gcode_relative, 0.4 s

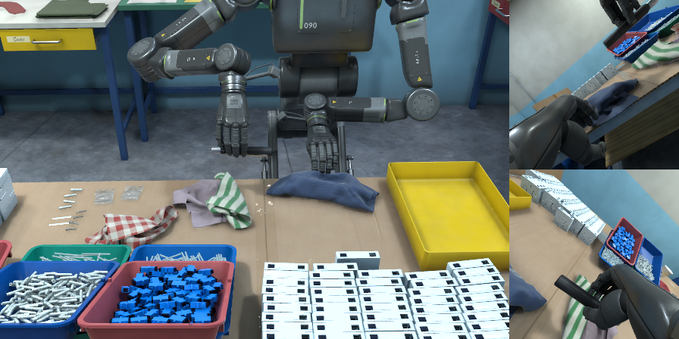R 411 -242 141, 8 1 -100, 100 -1 8, 19, tips 16 26 125, 22 60 125, 4 60 126, -12 59 122, -28 57 109. L 313 -37 6, 58 0 -82, -82 0 -58, 39, tips 15 -18 124, 21 -75 126, 4 -70 124, -13 -76 122, -28 -77 109. Base. Camera 1562 -225 808, -85 1 -53, 2 100 -1

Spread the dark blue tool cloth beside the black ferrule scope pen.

T1 G91 G1 X0.0 Y0.0 Z0.0 A0.0 B0.0 C0.0 S3.7
T2 G91 G1 X14.7 Y2.1 Z0.3 A0.0 B0.0 C0.0 S41.3
T2 M100 (middle) 0.0 -1.4 0.8
